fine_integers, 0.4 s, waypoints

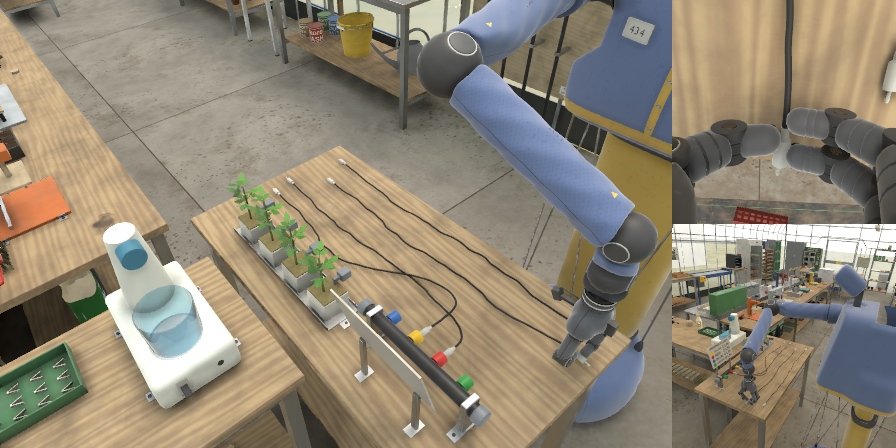R 573 229 888, 0 0 -100, -100 -3 0, 4, tips 0 -14 158, 15 11 160, -15 13 160. Base. Camera 1276 453 1849, -38 -63 -67, -81 58 -8
57334,22921,88786,-22539,21885,-8,377,0,-1425,15785,1517,1109,15967,-1517,1295,16027,0,0,0

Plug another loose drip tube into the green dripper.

59199,21862,92154,-20032,24182,18,42,0,-925,15549,1517,726,15742,-1517,736,15755,6,0,1
